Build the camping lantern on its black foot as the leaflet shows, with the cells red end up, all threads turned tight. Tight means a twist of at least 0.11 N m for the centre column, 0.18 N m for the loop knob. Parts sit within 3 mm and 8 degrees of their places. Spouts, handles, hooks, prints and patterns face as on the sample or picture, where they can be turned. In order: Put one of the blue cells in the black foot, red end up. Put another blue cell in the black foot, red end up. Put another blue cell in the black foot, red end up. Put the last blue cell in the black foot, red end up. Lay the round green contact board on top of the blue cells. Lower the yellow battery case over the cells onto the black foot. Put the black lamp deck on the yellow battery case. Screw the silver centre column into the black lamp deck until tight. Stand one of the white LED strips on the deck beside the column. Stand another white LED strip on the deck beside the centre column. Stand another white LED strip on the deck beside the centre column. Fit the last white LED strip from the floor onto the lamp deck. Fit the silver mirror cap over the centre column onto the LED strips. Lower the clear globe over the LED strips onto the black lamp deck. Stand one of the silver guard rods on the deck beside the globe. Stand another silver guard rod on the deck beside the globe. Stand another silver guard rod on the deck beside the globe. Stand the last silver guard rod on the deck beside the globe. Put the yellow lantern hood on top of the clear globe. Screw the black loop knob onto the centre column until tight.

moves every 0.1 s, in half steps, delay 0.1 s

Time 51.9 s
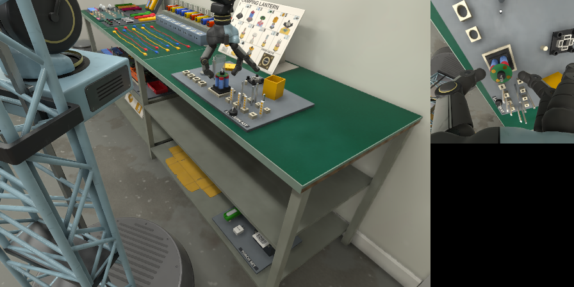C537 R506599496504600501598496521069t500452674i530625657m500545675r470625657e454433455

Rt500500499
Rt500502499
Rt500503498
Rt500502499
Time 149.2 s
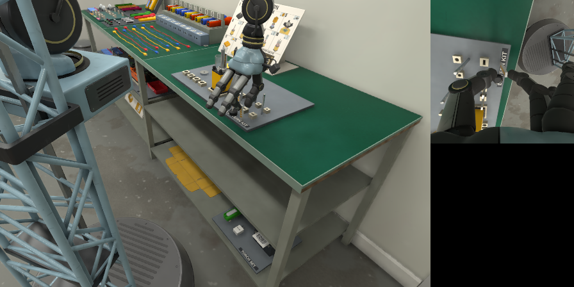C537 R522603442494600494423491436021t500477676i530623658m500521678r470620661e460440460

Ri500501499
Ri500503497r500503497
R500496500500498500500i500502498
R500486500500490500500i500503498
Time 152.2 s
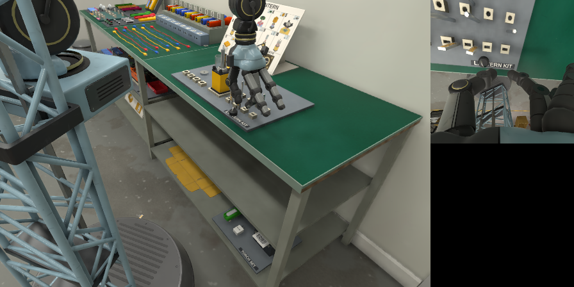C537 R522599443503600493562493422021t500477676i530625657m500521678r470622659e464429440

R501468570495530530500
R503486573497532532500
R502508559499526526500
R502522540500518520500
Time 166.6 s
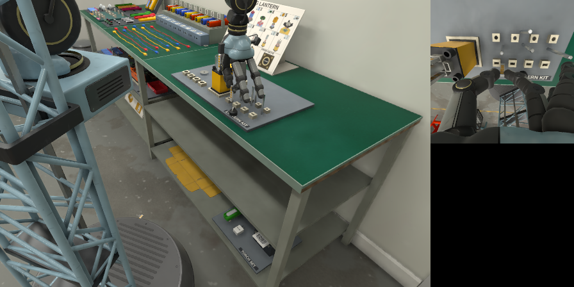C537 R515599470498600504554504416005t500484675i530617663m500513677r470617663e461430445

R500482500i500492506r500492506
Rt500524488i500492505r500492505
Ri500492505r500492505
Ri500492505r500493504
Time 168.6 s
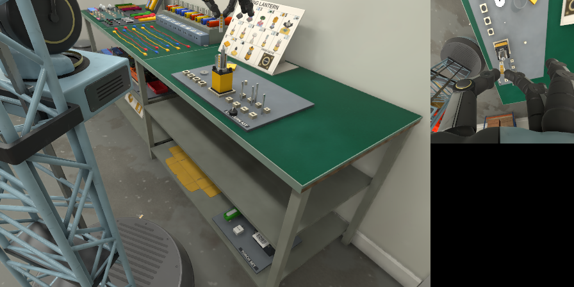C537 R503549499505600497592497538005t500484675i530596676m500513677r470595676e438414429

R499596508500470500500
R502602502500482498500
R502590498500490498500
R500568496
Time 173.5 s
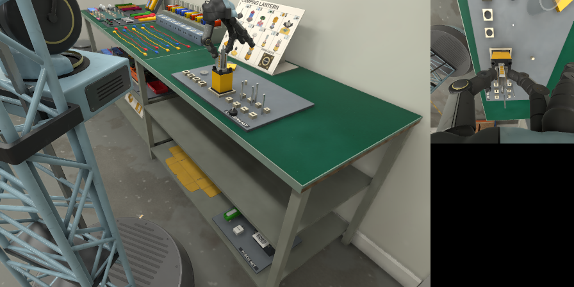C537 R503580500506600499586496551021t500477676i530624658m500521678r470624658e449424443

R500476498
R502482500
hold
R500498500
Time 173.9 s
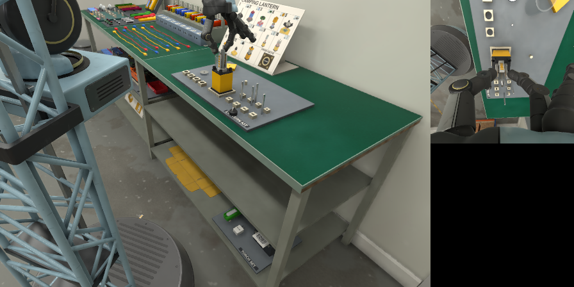C537 R504576499506600499586496551021t500477676i530625657m500521678r470625657e448422441

hold
hold
Rt500496501m500503501
Rt500480506m500520506
Rt500460507m500545506
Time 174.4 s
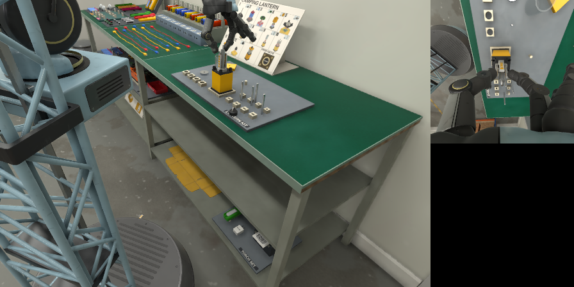C537 R504576499506600499586496551024t500476676i530625657m500523678r470625657e448422441

Rt500442501m500558500
Rt500449496m500550495
Rt500465494m500531494
Rt500482495m500514496
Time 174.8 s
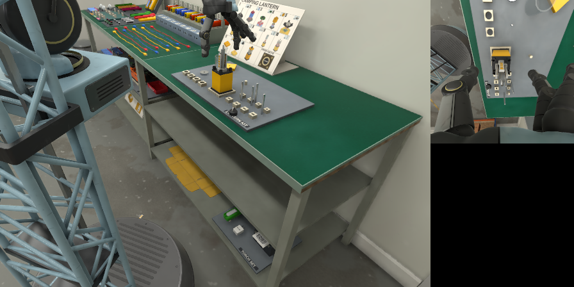C537 R504576499506600499586496551138t500421680i530625657m500582681r470625657e448422441

Rt500489496
hold
Rt500496496i500501499m500501498r500502498
Rt500511503m500484505
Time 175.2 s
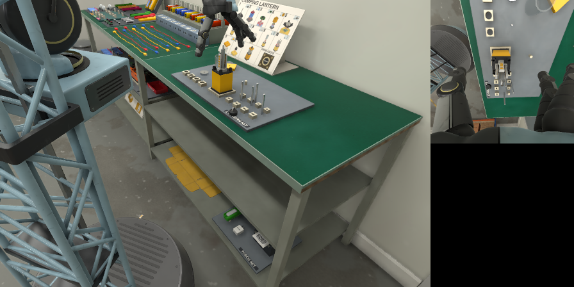C537 R503576499506600499586496551152t500408676i530625657m500590678r470625657e448422441

Rt500523508m500483506
Rt500526508i500501499m500483505
Rt500522506m500483504
Rt500513503m500483503
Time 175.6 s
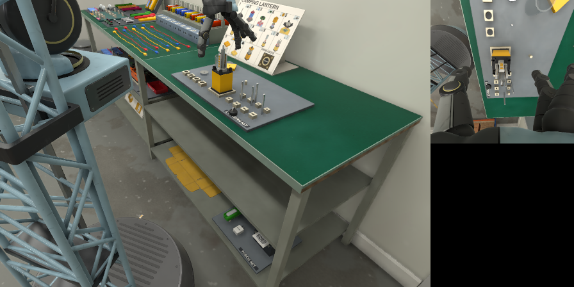C537 R504576499506600499586496551122t500428682i530626656m500573683r470627655e448422441

Rt500509501m500482502
Rt500507500m500484501
Rt500506500m500488500
Rt500507499m500490499
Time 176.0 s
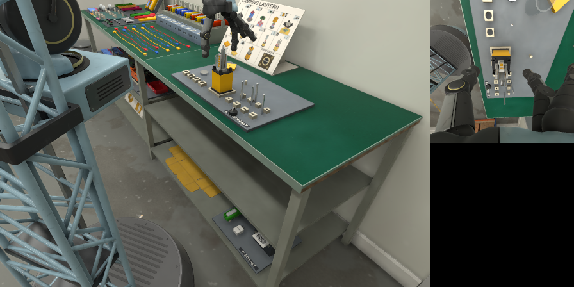C537 R503576499506600499586496551090t500439684i530626655m500553686r470627655e448422441

Rt500508499m500492499
Rt500509499m500493499
Rt500510498m500494498
R492498501t500486492i500498502m500531493r500498502
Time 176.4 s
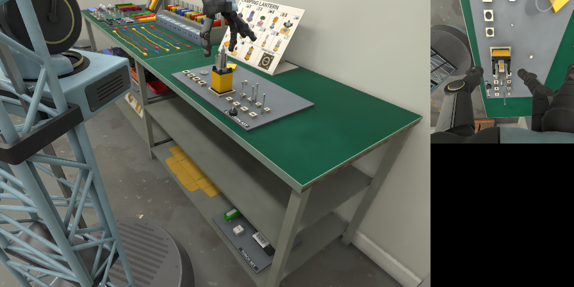C537 R504576499506600499586496551072t500448683i530626655m500543685r470627655e448422441

R476492502500502502500t500487493m500530494
R447486503500506502500t500490494m500523495
R421480504500510502500t500501497m500502497
R395478508500514502500t500507499m500493499
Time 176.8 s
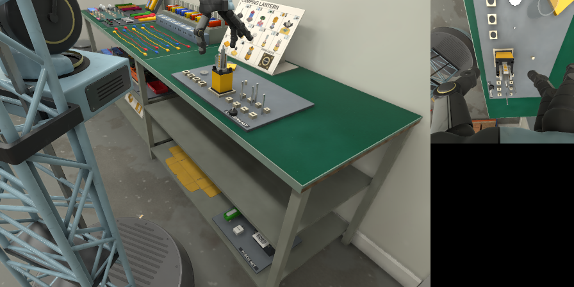C537 R496574500505600499587497549107t500439677i530625657m500569679r470625657e442419439

R374480510498518502500t500510499m500490499
R360488512496520500500t500508500m500489500
R356496514496522500500t500504500m500489500
R358504512494522499500m500488500
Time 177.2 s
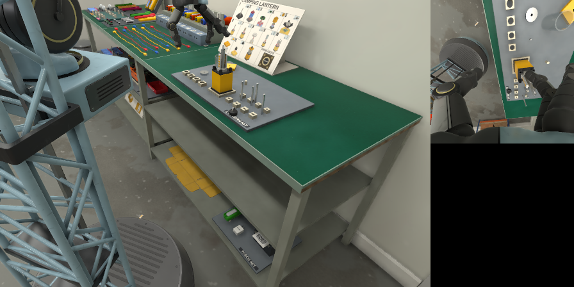C537 R470571501505600497593497537086t500448676i530624657m500558678r470625657e428415436

R360514512494524501500t500502500m500488497
R362528512492524501500t500506496m500488491
R364542512492524499500t500509491m500489487
R368554511492524499500t500511486m500490485
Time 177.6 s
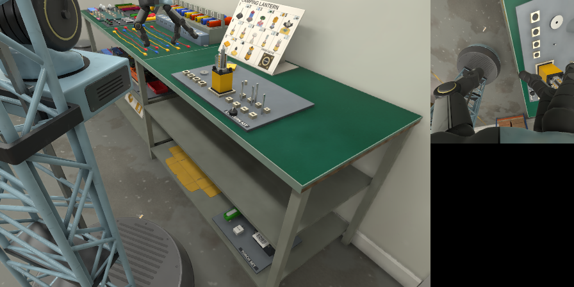C537 R441575503504600491598498521067t500452674i530624657m500542673r470625657e416416441

R374566510492524499500t500511485m500490490e455532564
R385580509492524499500t500510489m500490495
R397594508492524499500t500507494m500490499
R407606507492522499500t500504498m500490500
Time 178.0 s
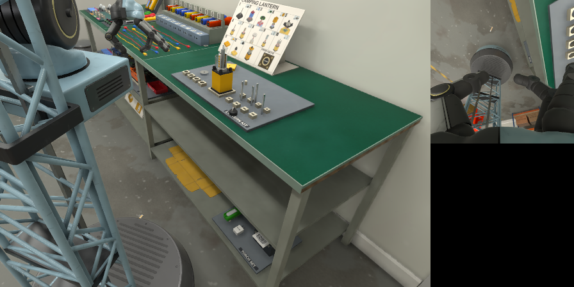C537 R416589505504599485600497503041t500465659i530624657m500530661r470625657e405425457

R419616504492520499500t500503500
R432622501494520501500t500503501m500494500
R444626498494518501500t500504501m500495500
R456628500496518500500t500504501
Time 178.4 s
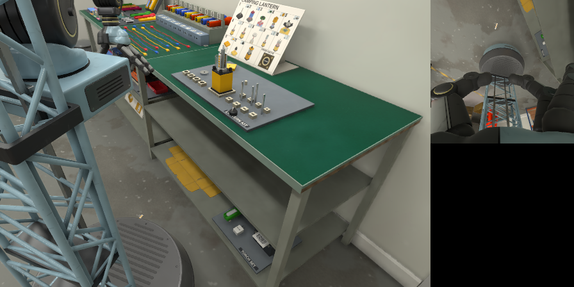C537 R399614505502598478599495489028t500469657i530624657m500521661r470625657e395442477

R468630499496516500500t500507500
R474632495498514500500
R482632496500514500500t500505500
R486634495500514500500t500504500e507616569
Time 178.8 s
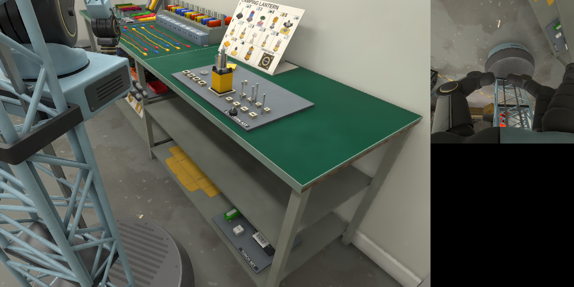C537 R393641504500597474597494478019t500475658i530624657m500518661r470625657e390465493

R493634493500512500500t500504500
R499634492500512500500t500501499i500499501m500497498r500499501
R501636492502512500500t500501500i500501500m500500499r500500499
R505640492502510500500t500501500r500500499
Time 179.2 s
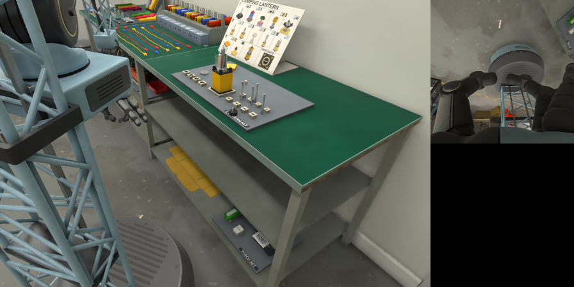C537 R391673502498596473594493468015t500478658i530624657m500517659r470624658e392491505

R509642493502510500500r500501499
R511640493504510498500
R513640491504508498500t500501500
R511640491506508499500
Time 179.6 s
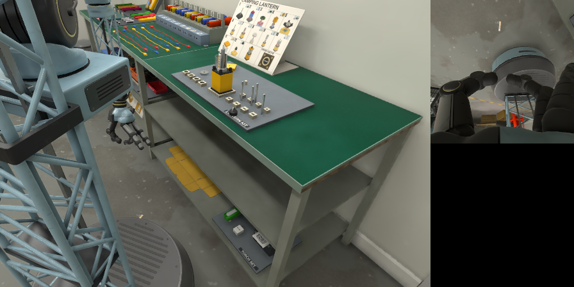C537 R392698501497596473592492462015t500479658i530624658m500518660r470625656e394520511

R511640493506506499500
R513636493506506499500
R511622493506504499500
R509600495506502499500
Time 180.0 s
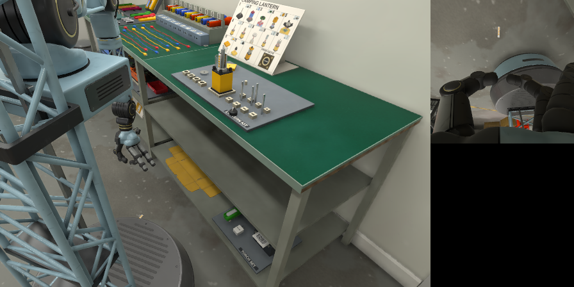C537 R395727499497597476590492458015t500480658i530624658m500518660r470625656e396547510

R504570496
R502546498504500498500
R502522500e506520497
hold
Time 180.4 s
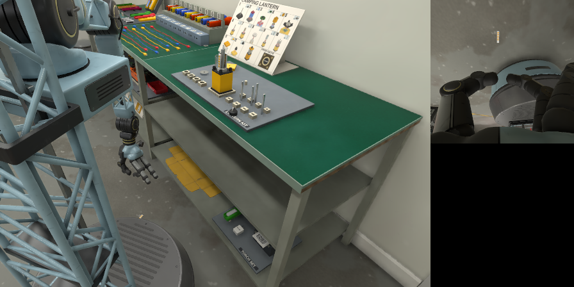C537 R396741499498597478590492458015t500480658i530624658m500518660r470625657e397558508

hold
hold
R500500500
R500506500
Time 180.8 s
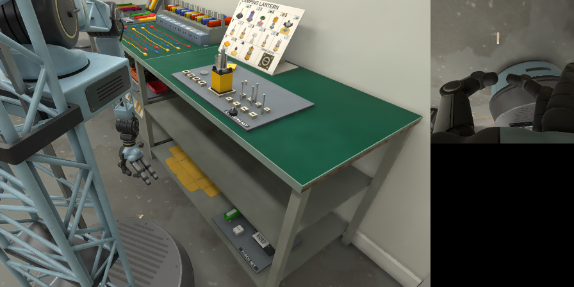C537 R396741499498598478590493457015t500480658i530624658m500518660r470625657e397558508

R500514500e500514500
R500524500e500524500
R500534500e500534500
R500542500e500542500
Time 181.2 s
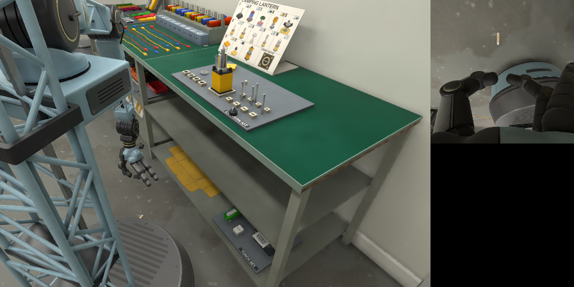C537 R396745499498598478590493457015t500480658i530624658m500518660r470625657e397563508

R500552500e500552498
R500552500e500552498
R500546500e500546500
R500544498e500544500
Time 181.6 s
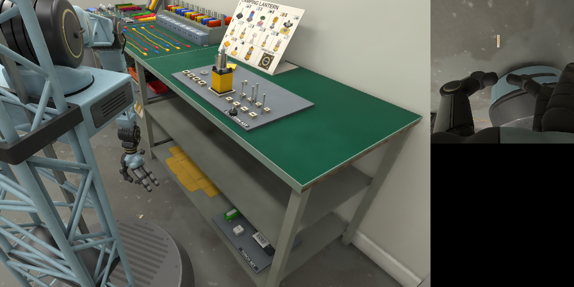C537 R396755499498598478590493457015t500480658i530624658m500518660r470625657e397573508

R500544500e500544500
R500542500e500542500
R500542500e500542500
R500540500e500540500
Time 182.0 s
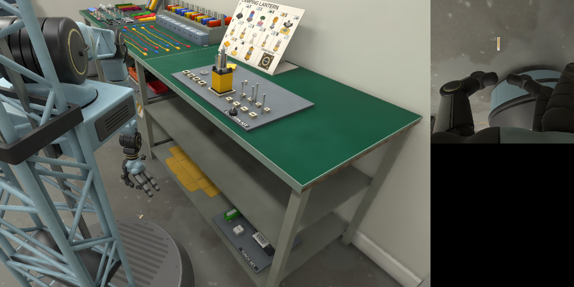C537 R396765499498598478590493457015t500480658i530624658m500518660r470625657e397582508

R500540500e500540500
R500538500e500538500
R500540498e500540500
R500540500e500540500
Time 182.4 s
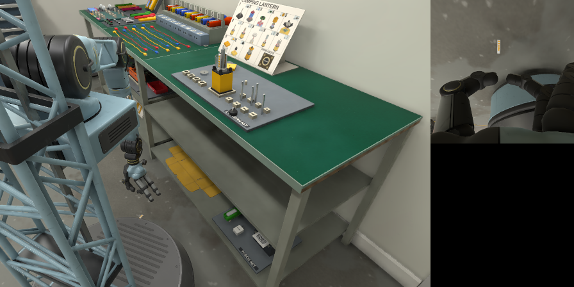C537 R396773499498598478590493457015t500480658i530624658m500518660r470625657e397590508

R500540500e500540500
R500538500e500538500
R500536500e500538500
R500536500e500536500
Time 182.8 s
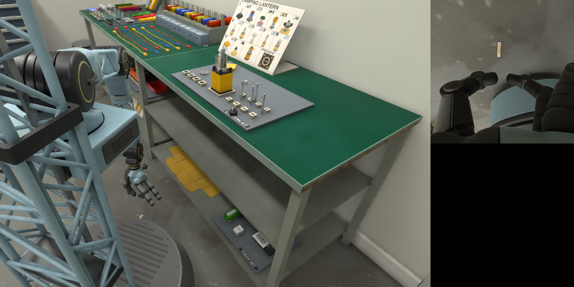C537 R396781499498598478590493458015t500480658i530624658m500518660r470625657e397599508

R500536500e500536500
R500536500e500536500
R500534500e500534502
R500540500e500540500
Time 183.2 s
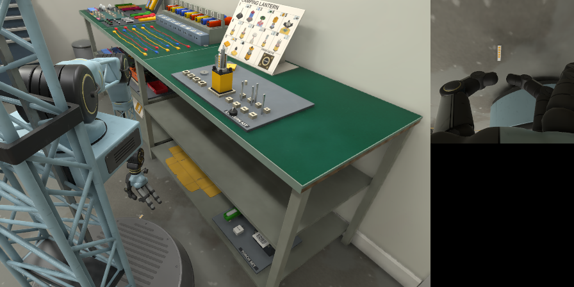C537 R396788499498598478590493458015t500480658i530624658m500518660r470625657e397606508

R500540498e500540500
R500540500e500540500
R500540500e500540500
R500540500e500540500
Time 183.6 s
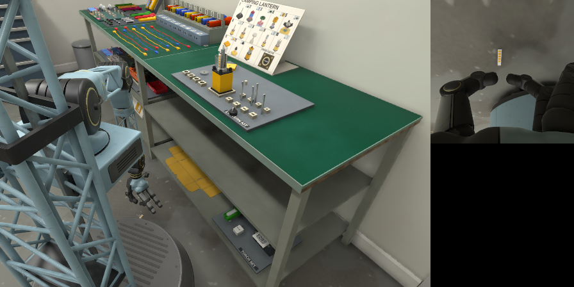C537 R396797499498598478590493457015t500480658i530624658m500518660r470625657e397615508

R500534500e502534502
R500526500e502526504
R500516500
R500506502
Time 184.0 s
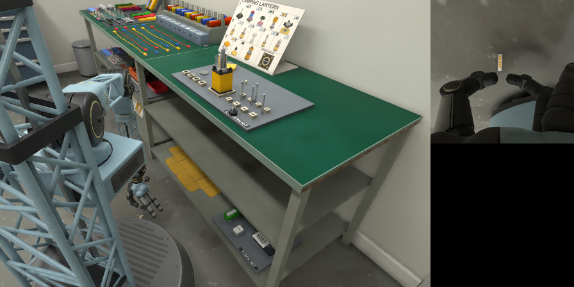C537 R396803499498598478590493457015t500480658i530624658m500518660r470625657e397620508

hold
hold
R500502500
hold
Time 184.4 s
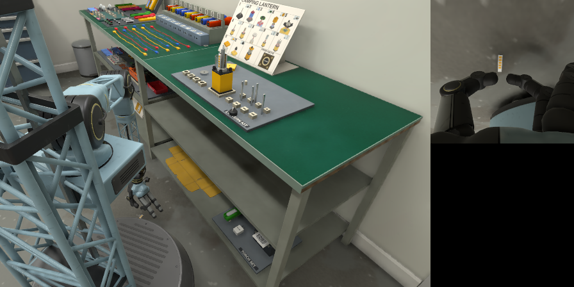C537 R396804499498598478590493457015t500480658i530624658m500518660r470625657e397620508

R500504500
R500514500502500500500
R500528500
R500542500502500498500
R500548498504500498500
